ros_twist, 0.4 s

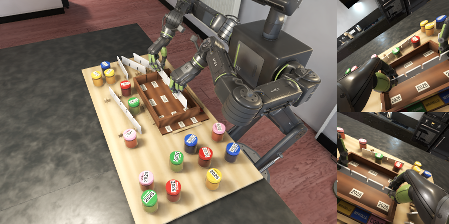R 395 -232 107, 1 31 -95, 100 3 2, 0, tips 15 39 124, 24 54 125, 6 54 125, -10 43 56, -22 42 51. L 392 -50 119, 7 -14 -99, -100 -3 -6, 0, tips 15 -39 124, 24 -53 126, 6 -53 125, -10 -42 56, -22 -42 50. Base. Camera 741 654 759, -29 -65 -70, -92 40 0

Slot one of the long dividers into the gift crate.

right_twist: {linear: {x: 0.000, y: -0.002, z: -0.015}, angular: {x: 0.02, y: -0.01, z: 0.00}}
right_gripper: {position: 0.000}
right_thumb: {thumb_x: 0.000, thumb_y: 0.000, thumb_z: 0.000}
right_index: {index_x: 0.000, index_y: 0.000, index_z: 0.000}
right_middle: {middle_x: 0.000, middle_y: 0.000, middle_z: 0.000}
right_ring: {ring_x: 0.000, ring_y: 0.000, ring_z: 0.000}
right_little: {little_x: 0.000, little_y: 0.000, little_z: 0.000}
left_twist: {linear: {x: -0.001, y: -0.004, z: -0.017}, angular: {x: -0.02, y: -0.01, z: 0.00}}
left_gripper: {position: 0.000}
left_thumb: {thumb_x: 0.000, thumb_y: 0.000, thumb_z: 0.000}
left_index: {index_x: 0.000, index_y: 0.000, index_z: 0.000}
left_middle: {middle_x: 0.000, middle_y: 0.000, middle_z: 0.000}
left_ring: {ring_x: 0.000, ring_y: 0.000, ring_z: 0.000}
left_little: {little_x: 0.000, little_y: 0.000, little_z: 0.000}
cmd_vel: {linear: {x: 0.000, y: 0.000}, angular: {z: 0.000}}
